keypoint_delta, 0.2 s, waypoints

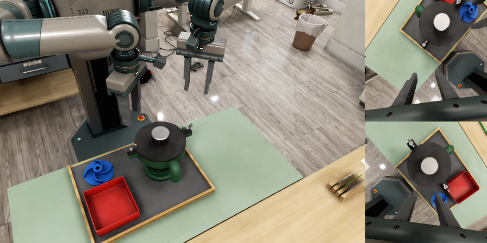R -118 553 558, -1 100 0, -32 0 -95, 50. L 70 527 661, 0 100 0, -97 0 22, 50. Base. Camera 781, 4 72 70, 100 -5 0

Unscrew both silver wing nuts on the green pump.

R499502484511500495491500504 L500500498500501498500501501 B500500500
